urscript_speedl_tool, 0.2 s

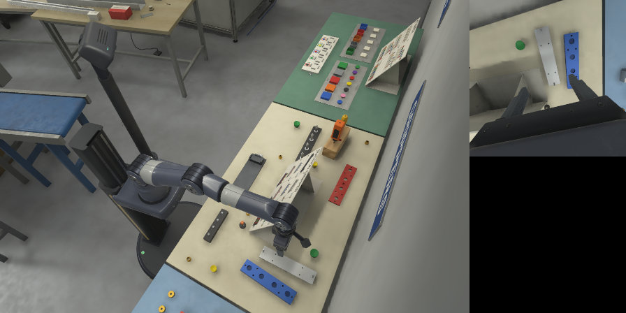R 92 1120 406, 4 100 -2, -45 0 -89, 84. Base. Camera 1356, -7 81 59, 100 9 0

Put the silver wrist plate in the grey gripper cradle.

speedl(in_tool([0.046, 0.032, 0.234, 0.03, 0.05, 0.08]), a=5)
rq_move(60)
set_base([0.000, 0.000, 0.00])
